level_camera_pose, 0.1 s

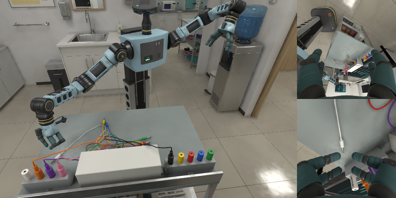R -464 645 524, 0 97 -23, 86 -12 -49, 20, tips 19 -19 109, 19 18 109, -19 18 109, -19 -18 109. L 408 308 976, -33 91 -23, 57 0 -82, 112, tips 19 66 131, 19 -66 131, -19 -66 131, -19 66 131. Base. Camera 734, 0 57 82, 100 1 0
R384661381500597477586488451020t500500500i500500500m500500500r500500500 L602577494467591477557500418112t500500500i500500500m500500500r500500500 B500500500

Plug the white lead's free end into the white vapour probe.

R383665383500600498590499457021t500500501m500499500
